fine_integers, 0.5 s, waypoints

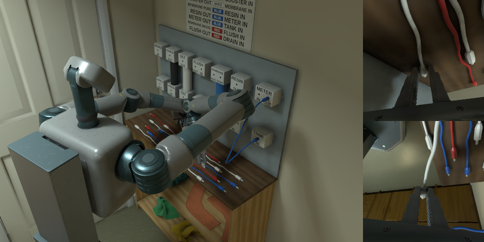R 502 -154 142, -42 -49 -76, 75 -66 1, 14. L 888 250 18, 43 48 -76, -75 66 -1, 22. Base. Camera -459 -746 1042, 69 50 -52, 58 -81 -2
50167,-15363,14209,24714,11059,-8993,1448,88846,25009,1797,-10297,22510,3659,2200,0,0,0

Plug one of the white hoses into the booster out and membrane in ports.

50151,-15355,14212,24715,11061,-8989,1,88633,24958,2349,-10152,22229,3844,0,0,-1,0
